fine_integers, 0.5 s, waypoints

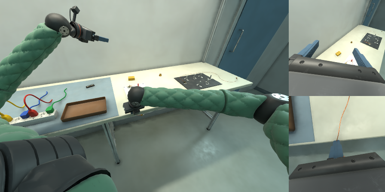R 481 378 22, 22 40 -89, 86 -51 -1, 0. L 582 676 397, 95 6 -31, -1 -98 -22, 110. Camera 131 56 496, 67 44 -60, 55 -83 0
48093,37848,2224,-24704,-13965,-5858,0,58164,67562,39693,-23985,2025,-17359,11000

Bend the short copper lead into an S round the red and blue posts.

59862,28993,2253,-21877,-17270,-5392,0,58178,67615,39671,-23999,2011,-17358,11000
